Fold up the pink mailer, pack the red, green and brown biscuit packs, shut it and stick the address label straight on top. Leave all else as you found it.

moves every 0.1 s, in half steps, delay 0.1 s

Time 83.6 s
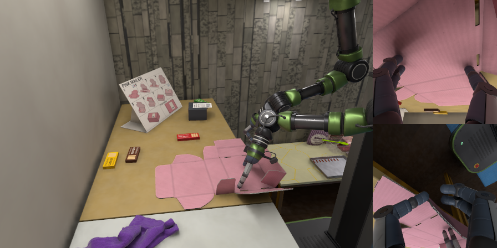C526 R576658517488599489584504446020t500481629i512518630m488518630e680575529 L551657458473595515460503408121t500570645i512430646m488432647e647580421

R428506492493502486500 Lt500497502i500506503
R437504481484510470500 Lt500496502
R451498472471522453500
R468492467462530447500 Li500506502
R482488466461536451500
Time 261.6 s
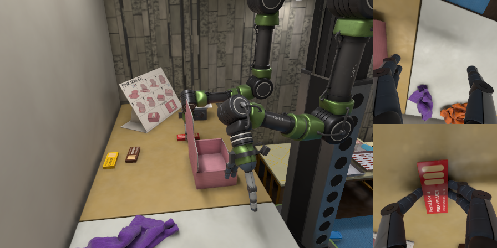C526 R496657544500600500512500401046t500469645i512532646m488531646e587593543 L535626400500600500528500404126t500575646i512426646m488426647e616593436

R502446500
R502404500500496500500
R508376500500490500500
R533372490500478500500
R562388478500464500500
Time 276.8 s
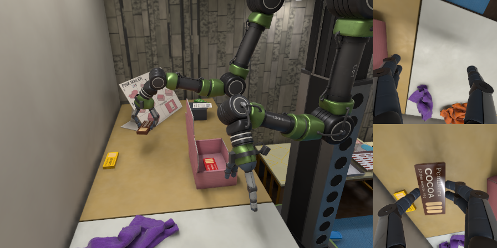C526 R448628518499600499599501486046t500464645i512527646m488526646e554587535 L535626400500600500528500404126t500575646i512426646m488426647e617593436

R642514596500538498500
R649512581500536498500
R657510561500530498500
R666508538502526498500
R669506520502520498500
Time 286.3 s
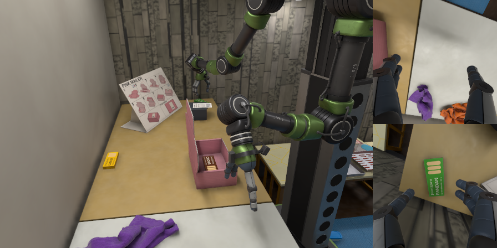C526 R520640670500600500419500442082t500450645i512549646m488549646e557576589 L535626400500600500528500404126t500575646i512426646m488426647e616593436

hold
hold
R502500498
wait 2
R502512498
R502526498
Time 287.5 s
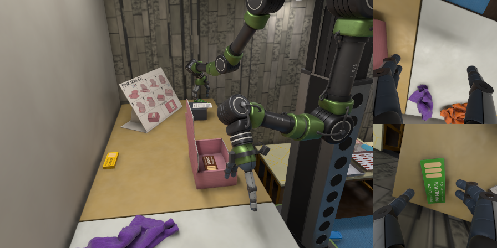C526 R520650670500600500419500442082t500450645i512549646m488549646e556574590 L535626400500600500528500404126t500575646i512426646m488426647e616593436

R505540497
hold
R505510497
hold
hold
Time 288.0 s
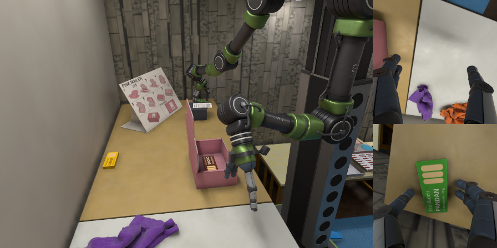C526 R520657670500600500419500442082t500450645i512549646m488549646e555572592 L535626400500600500528500404126t500575646i512426646m488426647e616593436

hold
Rt500505500i500495500m500495500
Ri500494500
Rt500505500m500495500
Rt500505500i500494500m500495500
Rt500505500i500495500m500495500
Rt500505500i500495500m500495500
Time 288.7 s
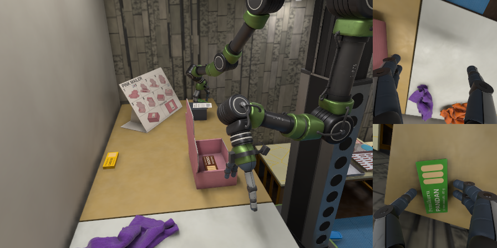C526 R520657670500600500419500442071t500455645i512543646m488543646e555572592 L535626400500600500528500404126t500575646i512426646m488426647e616593436

Rt500505500i500495500m500495500
Rt500505500i500495500m500495500
Rt500505500i500495500m500495500
Rt500505500i500495500m500495500
Rt500505500i500495500m500495500
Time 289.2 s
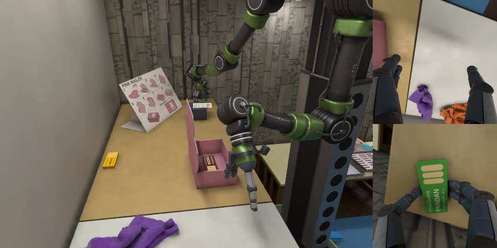C526 R520657670500600500419500442056t500463645i512536646m488536646e555572592 L535626400500600500528500404126t500575646i512426646m488426647e616593436

Rt500505500i500495500m500495500
Rt500505500i500495500m500495500
Rt500499500i500500501m500495500
Rt500503500i500498500m500498500
Rt500505499i500497499
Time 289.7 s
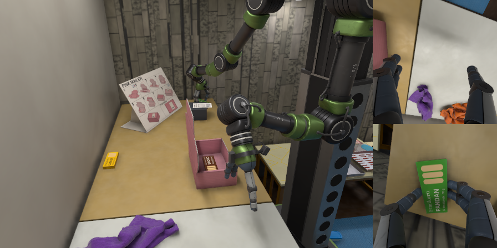C526 R520657670500600500419500442048t500466646i512532647m488531647e555572592 L535626400500600500528500404126t500575646i512426646m488426647e616593436

hold
Rt500506499i500497499m500497499
Rt500505499m500496499
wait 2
R502472498
R502444498
R502400498
R502374492
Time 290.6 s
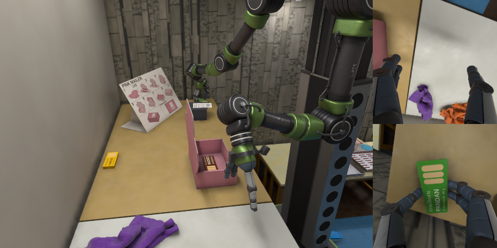C526 R520655670500600500419500442045t500469645i512531646m488531646e555573591 L535626400500600500528500404126t500575646i512426646m488426647e616593436

R497366467500494500500
R489382433498488500500
R481420392498476500500
R475458364498466500500
R470486345498458500500
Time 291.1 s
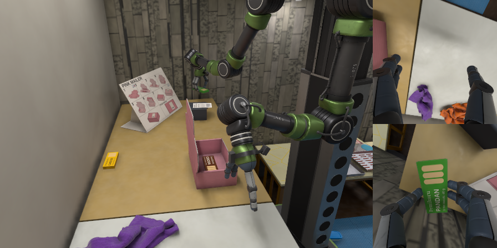C526 R518630662500600501422500437045t500469645i512531646m488531646e559580582 L535626400500600500528500404126t500575646i512426646m488426647e616593436

R467496340498454500500
R467500340498452500500
R467500340498450500500
R467502340498448502500
R467500340500444502500
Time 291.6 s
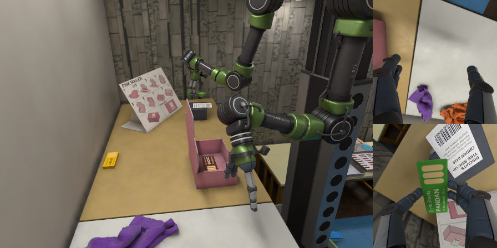C526 R510628631501600501445501416045t500469645i512531646m488531646e568590560 L535626400500600500528500404126t500575646i512426646m488426647e616593436

R467500340500442502500
R467500340500440500500
R469500341498438500500
R469502341498436500500
R467502340498432502500
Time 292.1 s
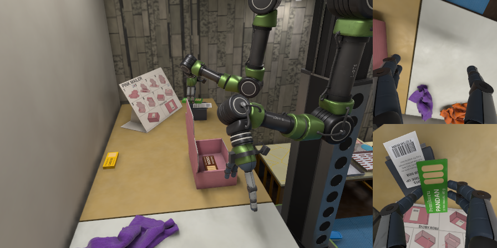C526 R502628598500600501483501402045t500469645i512531646m488531646e580593546 L535626400500600500528500404126t500575646i512426646m488426647e616593436

R467502340498430502500
R477502340498430500500
R494504340498430500500
R524506344498430500500
R549508349498430502500
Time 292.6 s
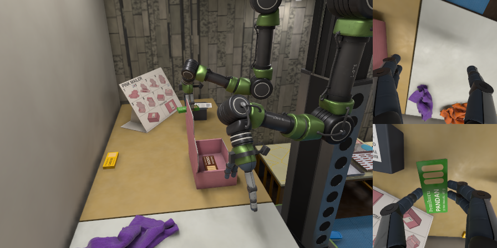C526 R496628566500600501530501405045t500469645i512531646m488531646e590593542 L535626400500600500528500404126t500575646i512426646m488426647e616593436

R571510353498430502500
R579510355496428499500
R580510355496424499500
R575510354498420500500
R563508350498416500500
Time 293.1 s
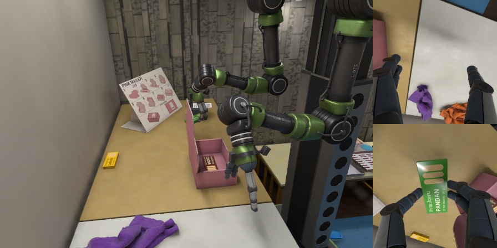C526 R508629536500600501572501431045t500469645i512531646m488531646e607591548 L536626400500600500528500404126t500575646i512426646m488426647e616593436

R550504345498416500500
R541500339498420500500
R533496335498428500500
R532496335498436500500
R529500337496444497500
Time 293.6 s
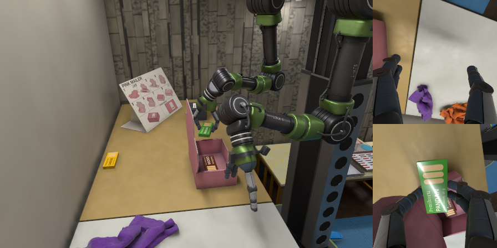C526 R518629505499600501598501480045t500469645i512531646m488531646e604591557 L535626400500600500528500404126t500575646i512426646m488426647e616593436

R523524347498454498500
R515554368498464500500
R504588409
R494606450
R492590480
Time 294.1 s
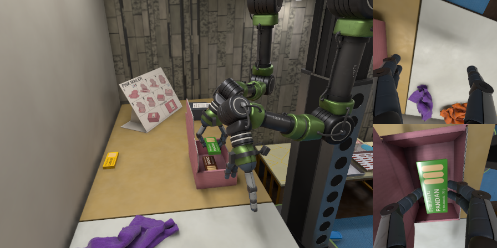C526 R521635477500600501599500511045t500469645i512531646m488531646e592593550 L535626400500600500528500404126t500575646i512426646m488426647e616593436

R495564495
R498538498498502500500
R502526498
R502518500
hold
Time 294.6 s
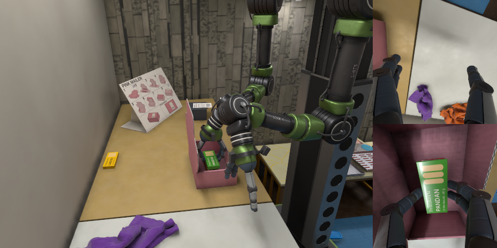C526 R519648474500600500599500512045t500469645i512531646m488531646e591593548 L535626400500600500528500404126t500575646i512426646m488426647e616593436

hold
R504502501
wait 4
R504504501
hold
hold
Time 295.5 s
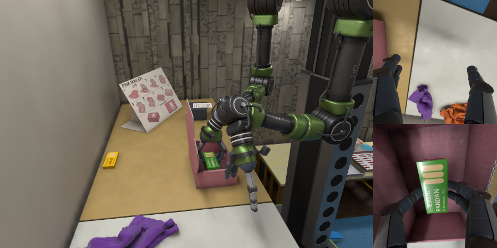C526 R519649474500600500599500512045t500469645i512531646m488531646e591593549 L535626400500600500528500404126t500575646i512426646m488426647e616593436

hold
Rt500503499i500497500m500497499
Rt500501500i500499500m500499500
Rt500499500i500501500m500501500
Rt500498500i500502500m500502500
Rt500497500i500504500m500504500
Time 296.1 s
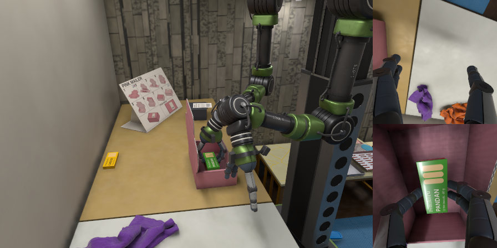C526 R519649474500600500599500512047t500468645i512532647m488532647e591593549 L535626400500600500528500404126t500575646i512426646m488426647e616593436

Rt500496500i500505500m500505500
Rt500495500
hold
hold
hold
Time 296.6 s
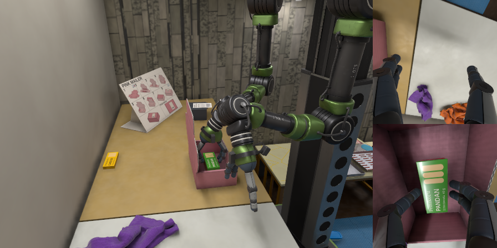C526 R519649474500600500599500512058t500462645i512537647m488537646e591593549 L535626400500600500528500404126t500575646i512426646m488426647e616593436

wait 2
R510480502500496500500 Lt500491500i500509500m500509500
R514458503500492500500 Lt500488500i500512500m500512500
R522424504500486500500 Lt500489500i500512500m500511500
R526402511500482500500 Lt500490499i500511499m500510499
R525402540 Lt500489500i500511500m500511500
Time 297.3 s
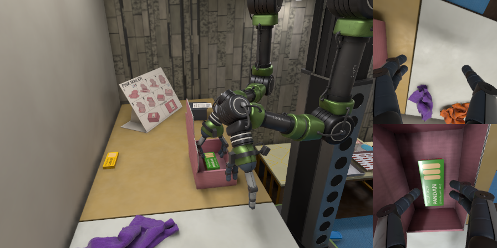C526 R521641475500600500599500516058t500461645i512537646m488537646e592593550 L535626400500600500528500404108t500563646i512439647m488438647e616593436

R518420571500494500500 Lt500489500i500512500m500511500
R510448602500504500500 Lt500488500i500512500m500512500
R503470615500512500500 Lt500489500i500512500m500511500
R500484608500514500500 Lt500489500i500512500m500511500
R501492586502514500500 Lt500489500i500512500m500512500
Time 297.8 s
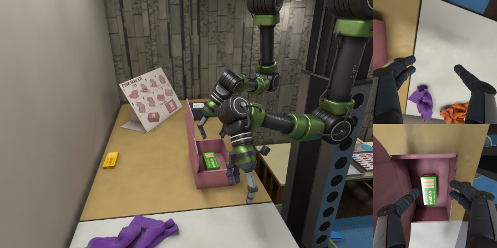C526 R523627491500600499599500517058t500461645i512537646m488537646e600591558 L535626400500600500528500404074t500546646i512456647m488455647e616593436

R501496553502510500500 Lt500489500i500512500m500512500
R503500525 Lt500488500i500511500m500512500
Lt500495500i500505500m500505500
Lt500494500i500504500m500505500
Lt500496499i500503499m500503499
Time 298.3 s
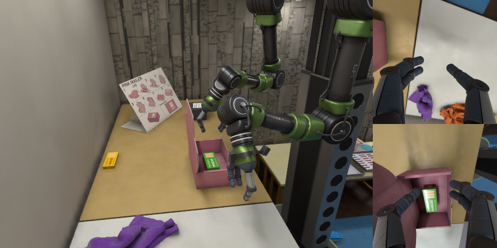C526 R523626500500600500599500512058t500461645i512537646m488537646e607590561 L535626400500600500528500404045t500532646i512470647m488469647e616593436

Lt500489497i500508498m500508498
Lt500496499i500503499m500503499
Lt500501501i500499501m500500501
L504502503
Lm500498501
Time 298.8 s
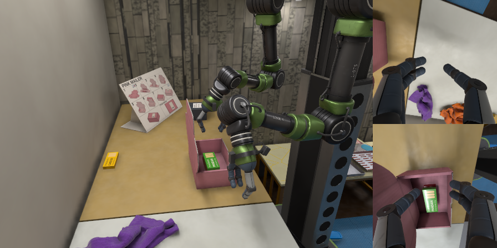C526 R523626500500600500599500512058t500461645i512537646m488537646e607590561 L535626400500600500528500404036t500527645i512474646m488473646e616593436

hold
R504502501 L504502503t500501500
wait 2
R504498499 L504496501
R504486499e476494469 L504484501e463482490
R504472499e476480469 L502470500e463468490
R504464501e478470469 L502464500e463458490
